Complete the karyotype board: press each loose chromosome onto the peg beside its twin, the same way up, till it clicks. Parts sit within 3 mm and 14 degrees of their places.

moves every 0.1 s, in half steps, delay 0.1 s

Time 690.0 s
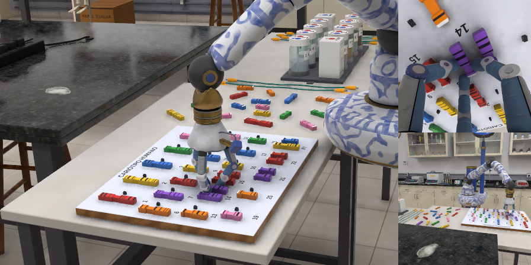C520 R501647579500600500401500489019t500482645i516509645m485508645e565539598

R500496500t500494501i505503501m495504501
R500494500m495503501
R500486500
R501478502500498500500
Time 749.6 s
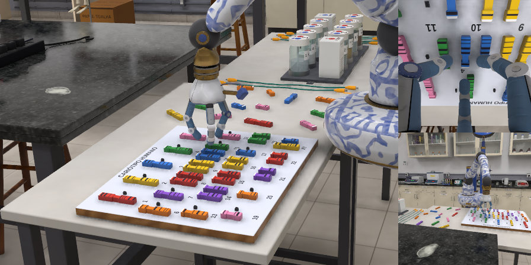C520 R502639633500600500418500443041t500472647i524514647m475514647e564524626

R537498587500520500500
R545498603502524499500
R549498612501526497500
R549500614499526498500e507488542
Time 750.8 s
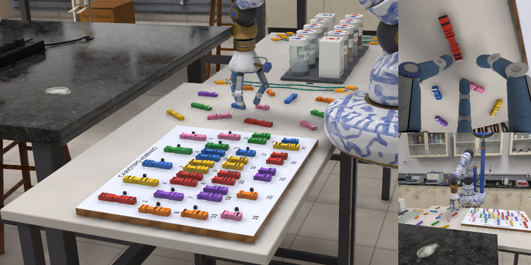C520 R531639699499600499400499493041t500472647i524514647m475514647e567519657

R547504608502526499500e492520554
R543510597500524500500
R536516578500520500500
R526522554502512499500
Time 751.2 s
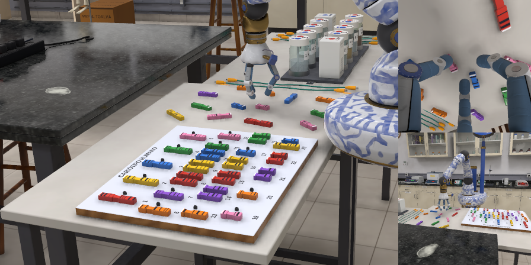C520 R540640720500600499401500511041t500472647i524514647m475514647e566524669

R515526537502508499500
R508518516
R502506506
hold
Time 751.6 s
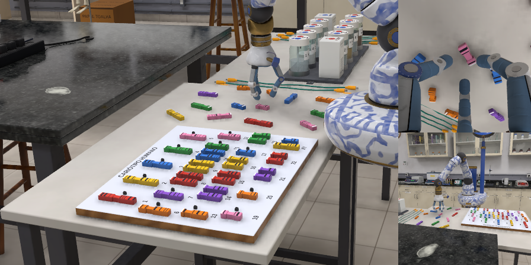C520 R543644727500600500401500516041t500472647i524514647m475514647e565526673

hold
R499514498
R501528496
R499536498
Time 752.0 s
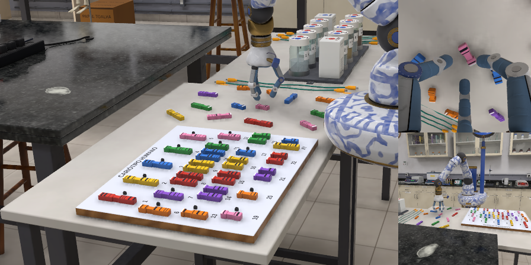C520 R543645727500600500401500516041t500472647i524514647m475514647e564527673

R499534498t500504500i498499500m502499500
R500526500t500509500i493496500m507496500
R502514499t500507500i495497500m506497500
R500506500t500504498i494497498m506497498
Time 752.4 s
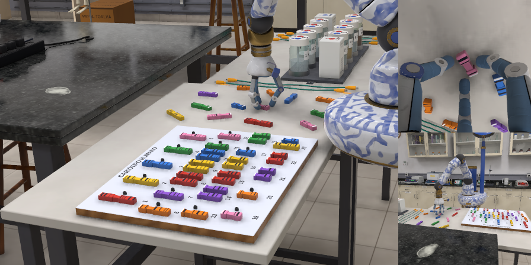C520 R543653727500600500401500516031t500478647i521512647m479512647e562531676

Rt500503500i498499500m501499500
Rt500504500i497498500m503498500
hold
Ri497498500m504498500
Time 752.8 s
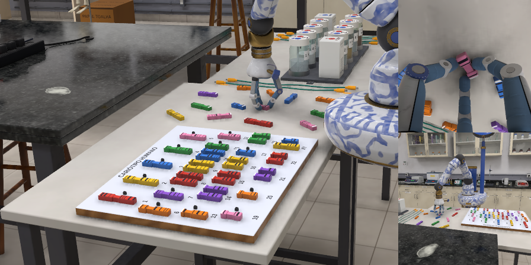C520 R543653727500600500401500516024t500482647i517510646m482510646e562531676

Rt500503499i497498499m503498499
R500498500t500504498i496497498m503498498
R500482500t500504498i495497498m504498498
R499462496m503499499
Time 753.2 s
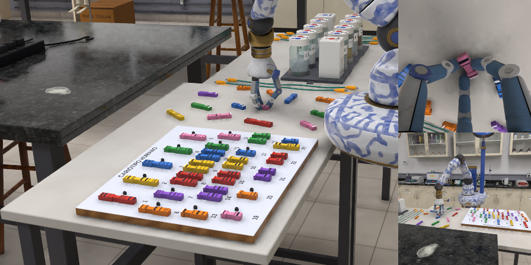C520 R543653727500600500401500516019t500484646i516510646m485508646e562531676

R497446480500498500500t500503499
R493442458e518460449
R486454424500496500500i495496498e519458434
R480468397500494500500e521460427
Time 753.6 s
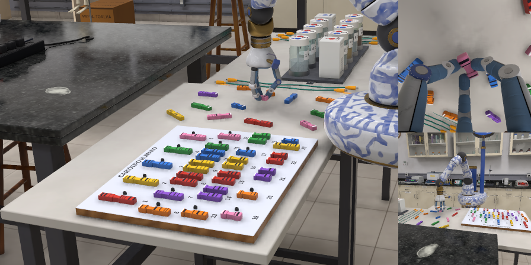C520 R542642720500600500401500515017t500485646i516510646m486508646e567522665

R477484376500494500500e520464425
R476494368500494500500e518472426
R478500366500492500500
R478500366497492499500
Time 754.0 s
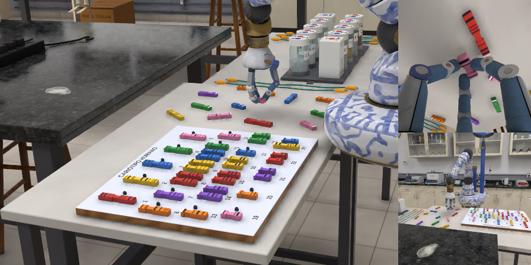C520 R537639695500600501401500510017t500485646i516509646m486508646e571515650

R475500365497494499500m503501499
R475500365498494501500
R476500366498494501500
R478498366498494501500
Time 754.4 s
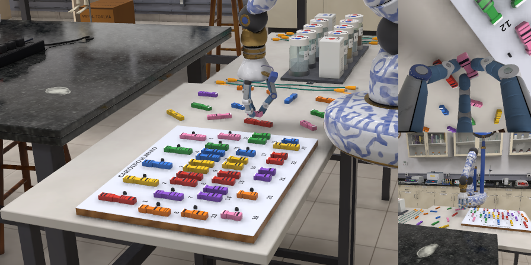C520 R532639666500600501400500505017t500485646i516509646m486508645e575513636

R476498366498492501500e513502434
R477500364498492501500e513508434
R477500364498494501500e509510437
R476500366498494501500e509514442
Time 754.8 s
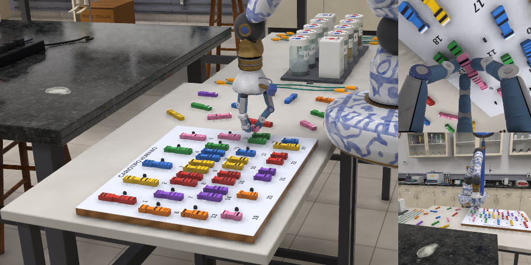C520 R528639638500600501400500500017t500485646i516509646m486508645e578514622

R478500366498494501500
R478500366498492501500
R478500366498492501500
R476500366498494501500
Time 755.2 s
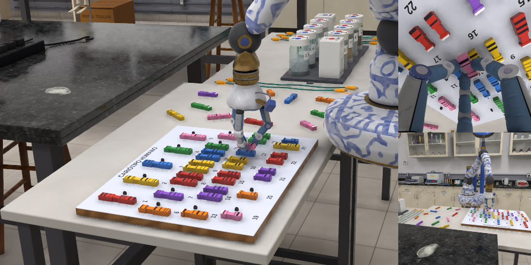C520 R523639610500600501400500495017t500485646i516509646m486508645e579519610

R478500366498494501500
R478500366498494501500e499540439
R478502366498492501500e497548437
R476504368498492501500
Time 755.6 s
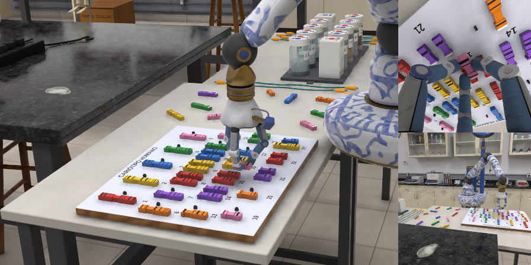C520 R518639585500600501400500492017t500485646i516509646m486508645e579525600

R481508386498494501500
R483512406498496501500t500502500i495496497m501501500
R487516434
R492518458498498501500
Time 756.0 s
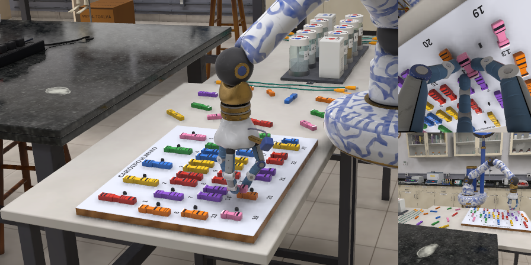C520 R514640561501600501401501487017t500485646i516509646m486509646e577536589

R495512480
hold
hold
hold
